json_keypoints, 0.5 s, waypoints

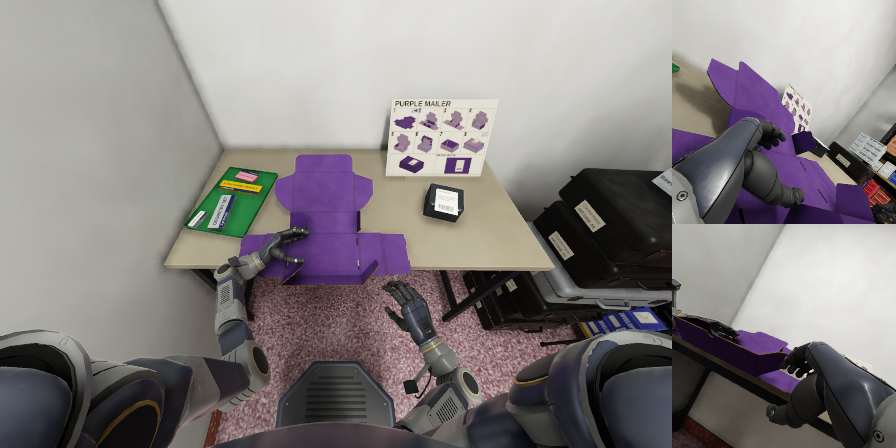R 328 -148 828, 69 46 -57, 59 11 80, 57, tips 15 12 125, 21 84 126, 4 84 125, -12 84 122, -28 86 110. L 488 103 856, -6 -99 -10, -96 9 -27, 75, tips 14 -2 124, 21 -92 126, 4 -92 125, -12 -93 122, -27 -91 108. Base. Head 0 52. Camera 106 0 1460, 61 0 -79, 0 -100 0
{"right": {"points": [245.7, -203.0, 895.7, 305.2, -152.4, 796.7, 350.8, -144.1, 858.7], "thumb": [15.3, 11.8, 124.5], "index": [20.8, 84.0, 125.6], "middle": [4.1, 84.3, 125.4], "ring": [-12.4, 84.4, 121.7], "little": [-27.8, 85.9, 109.6]}, "left": {"points": [495.3, 222.1, 867.8, 442.6, 107.0, 843.1, 533.6, 98.9, 868.8], "thumb": [14.5, -2.1, 124.4], "index": [21.2, -92.2, 125.8], "middle": [3.7, -91.7, 125.0], "ring": [-12.1, -93.1, 121.7], "little": [-27.0, -91.1, 108.5]}, "base": [0.0, 0.0, 0.000], "head": [0.000, 0.908]}

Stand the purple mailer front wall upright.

{"right": {"points": [247.2, -113.0, 926.5, 308.5, -48.4, 839.8, 346.7, -47.0, 891.9], "thumb": [15.4, 20.8, 124.4], "index": [20.8, 77.7, 125.6], "middle": [4.1, 79.2, 125.4], "ring": [-12.3, 76.5, 121.7], "little": [-27.8, 78.2, 109.6]}, "left": {"points": [495.6, 222.3, 867.5, 442.6, 107.2, 842.6, 534.2, 99.0, 868.8], "thumb": [15.5, -1.1, 124.4], "index": [21.2, -92.4, 125.7], "middle": [3.7, -91.8, 125.0], "ring": [-13.1, -93.1, 120.7], "little": [-27.9, -94.1, 107.1]}, "base": [0.1, 0.1, 0.000], "head": [0.001, 0.907]}
